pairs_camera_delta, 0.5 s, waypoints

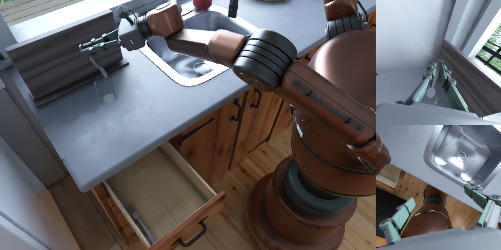R 139 -379 896, 0 62 79, 11 -78 61, 138. L -304 -235 887, -93 27 25, -6 -79 62, 15. Camera 1693, 0 -62 -79

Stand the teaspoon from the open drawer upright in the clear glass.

L: position x=+0 y=+37 z=+47 rotation rx=+0.5 ry=-0.1 rz=-0.4 grip=-15
